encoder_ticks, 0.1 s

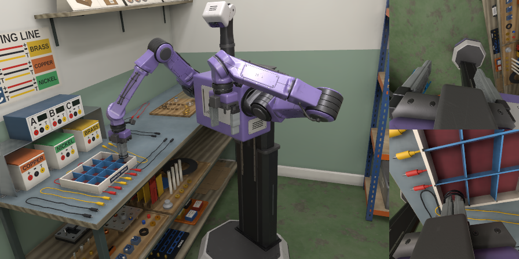R joints 142 -12 -10 107 36 -46 -38, 490 -260 64, 0 0 -100, 51 -86 0, 6. L joints 152 77 66 130 0 -142 111, 317 281 302, 0 0 -100, 0 -100 0, 94. Torso joints 711. Base. Camera 978 1084 714, -52 -77 -37, -81 58 -8
3667,1915,1939,3260,2456,1525,1616,6,3777,2926,2804,3522,2045,436,3311,94,711,0,0,2048

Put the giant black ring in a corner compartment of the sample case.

3654,1917,1940,3258,2456,1538,1611,9,3777,2926,2804,3522,2045,436,3311,94,711,0,0,2048
